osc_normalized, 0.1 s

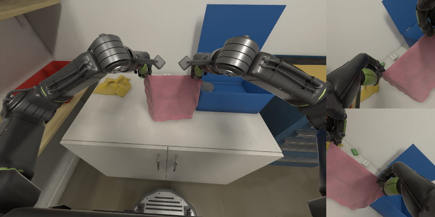R 515 -99 300, 29 4 -96, 94 15 29, 0, tips 13 51 120, 19 54 125, 3 56 125, -12 50 122, -27 53 109. L 517 92 299, 29 -4 -96, -94 15 -30, 0, tips 14 -55 118, 24 -57 126, 4 -50 123, -13 -49 122, -28 -51 110. Base. Head 3 49. Camera 101 4 582, 66 3 -75, 5 -100 0

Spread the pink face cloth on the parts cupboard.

[0.000, 0.000, 0.000, 0.000, 0.000, 0.000, 1.00, 0.000, 0.000, 0.000, 0.000, 0.000, 0.000, 0.000, 0.000, 0.000, 0.000, 0.000, 0.000, 0.000, 0.000, 0.000, 0.000, 0.000, 0.000, 0.000, 0.000, 0.000, 1.00, 0.000, 0.000, 0.000, 0.000, 0.000, 0.000, 0.000, 0.000, 0.000, 0.000, 0.000, 0.000, 0.000, 0.000, 0.000, 0.000, 0.000, 0.000, 0.000, 0.000]
